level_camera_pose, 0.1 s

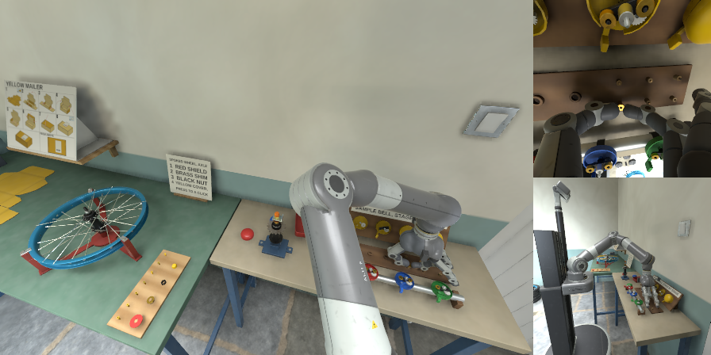R 505 710 395, 13 99 -5, 92 -14 -36, 5, tips 0 -17 158, 30 116 164, 0 12 160, -30 116 163. Base. Camera 734, 0 62 78, 100 0 0
R626677349513599495592486464005t500500500i500500500m500500500r500500500 B500500500

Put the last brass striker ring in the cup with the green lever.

R627673348513599494591486461000t500504498i500492505m500495498r500492505
